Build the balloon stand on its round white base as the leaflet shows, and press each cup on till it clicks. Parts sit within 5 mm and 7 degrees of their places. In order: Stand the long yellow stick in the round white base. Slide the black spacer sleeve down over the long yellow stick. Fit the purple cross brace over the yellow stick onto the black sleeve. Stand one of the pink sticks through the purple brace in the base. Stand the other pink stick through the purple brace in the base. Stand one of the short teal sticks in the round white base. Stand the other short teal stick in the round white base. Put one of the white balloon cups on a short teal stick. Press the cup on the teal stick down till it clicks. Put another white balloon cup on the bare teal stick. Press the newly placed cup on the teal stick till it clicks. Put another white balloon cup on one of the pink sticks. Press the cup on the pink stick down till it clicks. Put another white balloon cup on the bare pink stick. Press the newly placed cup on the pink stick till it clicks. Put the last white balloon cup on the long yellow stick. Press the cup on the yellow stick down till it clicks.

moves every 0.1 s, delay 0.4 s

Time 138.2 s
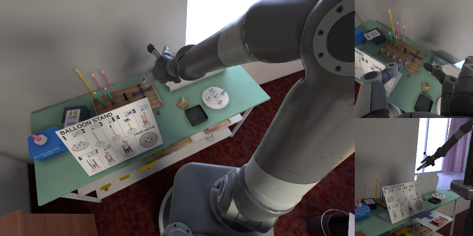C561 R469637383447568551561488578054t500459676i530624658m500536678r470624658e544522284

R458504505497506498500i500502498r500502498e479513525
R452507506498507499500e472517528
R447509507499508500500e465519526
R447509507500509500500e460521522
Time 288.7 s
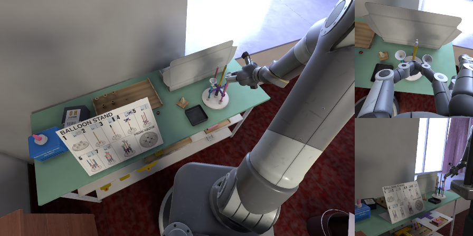C561 R568665405467570563586495551000t500491674i530612667m500507676r470614666e568536309

R500509500t500524486r500504497
R500496500499500500500t500514492i500505497m500475485r500505496
R499482500500500500500t500490500i500517490m500504498r500510493
R493474498t500472501i500522486m500527501r500519485
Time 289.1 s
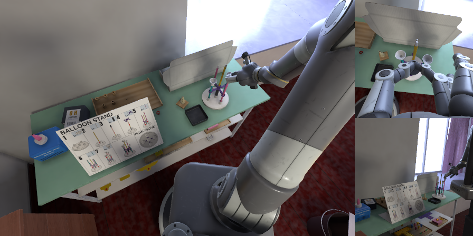C561 R568665405467570563586496551000t500491674i530602673m500507676r470604673e568536309

R486475493500499500500t500474502i500518487m500531502r500517487
R473480492499498500500t500478501i500511491
R461484491498497499500r500508493
R453487489t500494500r500504497
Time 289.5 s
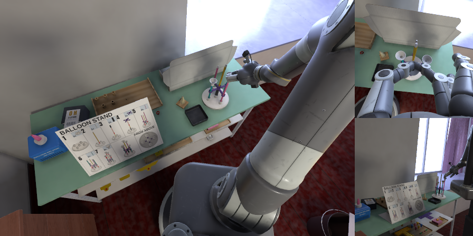C561 R568661404467570563586496550000t500489674i530605671m500507676r470607671e566534305

R450490489499499499500
R449494490
R449497492
R449500493500501500500
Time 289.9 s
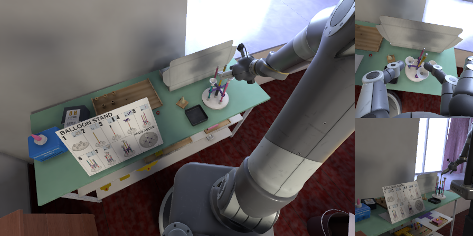C561 R557652401466571561585496553051t500462676i530624658m500537678r470623658e559528297

R448502494
R449507496500501500500
R450510498499501500500
R452513499499501500500
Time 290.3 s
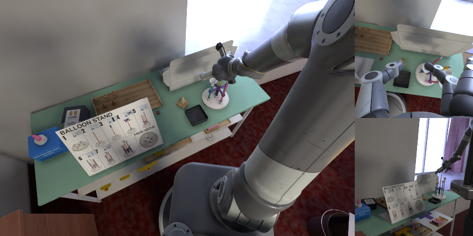C561 R534649396466572560585496553054t500460676i530625657m500538678r470624657e550524291

R455514501500501500500
R456515502499501500500
R454517504499500499500
R453519505498498498500
